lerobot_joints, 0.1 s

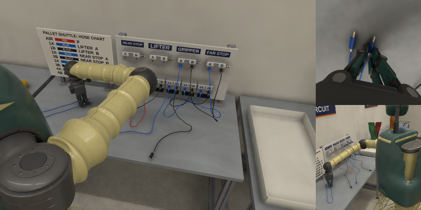R joints 82 -11 75 81 -99 -76 117, 584 375 800, 5 -1 -100, -38 -93 -1, 12. Torso joints 689. Base. Camera 3 -553 1665, 63 43 -65, 59 -81 3
{"j1.pos": 81.8, "j2.pos": -11.1, "j3.pos": 74.8, "j4.pos": 81.0, "j5.pos": -98.8, "j6.pos": -76.4, "j7.pos": 116.6, "grip.pos": 11, "t1.pos": 688.5, "forward.pos": 0.0, "left.pos": 0.0, "turn_left.pos": 0.0}

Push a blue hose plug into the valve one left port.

{"j1.pos": 83.2, "j2.pos": -10.8, "j3.pos": 75.9, "j4.pos": 81.9, "j5.pos": -97.8, "j6.pos": -77.4, "j7.pos": 116.8, "grip.pos": 0, "t1.pos": 688.1, "forward.pos": 0.0, "left.pos": 0.0, "turn_left.pos": 0.0}
